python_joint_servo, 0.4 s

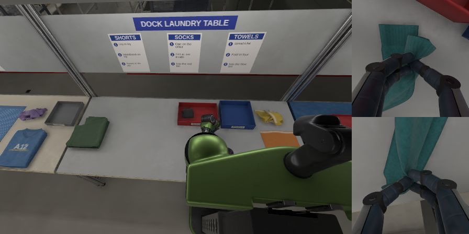R joints -58 -10 110 17 -63 153, 256 117 75, 0 0 -100, -13 -99 0, 0, tips 0 -6 146, 12 6 147, -12 4 147. L joints -9 7 91 35 -78 118, 531 86 75, 0 0 -100, 34 -94 0, 0, tips 0 9 145, 12 -3 146, -12 -5 146. Torso joints 712. Base. Camera -112 280 1248, 55 9 -83, 8 -100 -5
right.servo_j([-1.016, -0.177, 1.917, 0.304, -1.107, 2.668])
right.gripper.move(0.000)
right.move_thumb(0.000, -0.006, 0.146)
right.move_index(0.012, 0.006, 0.147)
right.move_middle(-0.012, 0.004, 0.147)
left.servo_j([-0.159, 0.130, 1.585, 0.609, -1.367, 2.062])
left.gripper.move(0.000)
left.move_thumb(0.000, 0.009, 0.145)
left.move_index(0.012, -0.003, 0.146)
left.move_middle(-0.012, -0.005, 0.146)
torso.move(0.712)
base.move(0.000, 0.000, 0.000)

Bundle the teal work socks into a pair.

right.servo_j([-1.055, -0.122, 1.720, 0.307, -0.955, 2.658])
right.move_thumb(0.000, 0.020, 0.130)
right.move_index(0.012, -0.015, 0.137)
right.move_middle(-0.012, -0.014, 0.137)
left.servo_j([-0.104, 0.124, 1.448, 0.642, -1.284, 1.930])
left.move_thumb(0.000, -0.015, 0.131)
left.move_index(0.012, 0.015, 0.137)
left.move_middle(-0.012, 0.013, 0.137)
